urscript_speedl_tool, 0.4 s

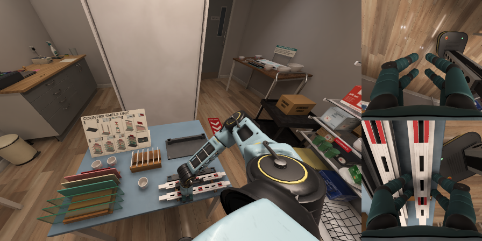R 27 742 258, 0 100 0, 19 0 -98, 39, tips 19 -28 131, 19 28 131, -19 28 131, -19 -27 131. L -481 402 -288, 0 100 0, 76 0 65, 12, tips 19 15 131, 19 -14 131, -19 -14 131, -19 14 131. Base. Head -40 40. Camera 1511, 0 64 77, 100 0 0

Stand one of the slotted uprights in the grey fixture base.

speedl(in_tool([0.000, 0.000, 0.000, 0.00, 0.00, 0.00]), a=5) # right
rq_move(224) # right
set_thumb([0.000, 0.038, -0.012]) # right
set_index([0.000, -0.057, -0.019]) # right
set_middle([0.000, -0.056, -0.019]) # right
set_ring([0.000, 0.054, -0.017]) # right
speedl(in_tool([0.000, 0.000, 0.000, 0.00, 0.00, 0.00]), a=5) # left
rq_move(226) # left
set_thumb([0.000, 0.000, 0.000]) # left
set_index([0.000, 0.000, 0.000]) # left
set_middle([0.000, 0.000, 0.000]) # left
set_ring([0.000, 0.000, 0.000]) # left
set_base([0.000, 0.000, 0.000])
set_head([0.00, 0.00])
